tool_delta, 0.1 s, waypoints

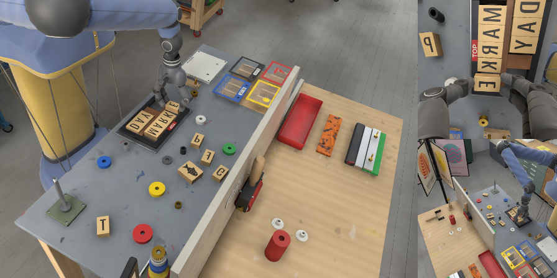R -44 872 974, 6 100 -4, -88 7 47, 51, tips 0 -38 176, 15 36 178, -15 36 178. Base. Camera 938, 8 73 68, 99 -11 0

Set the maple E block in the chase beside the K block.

R500500504500499499485t500509498i500493499m500492498 B500501500
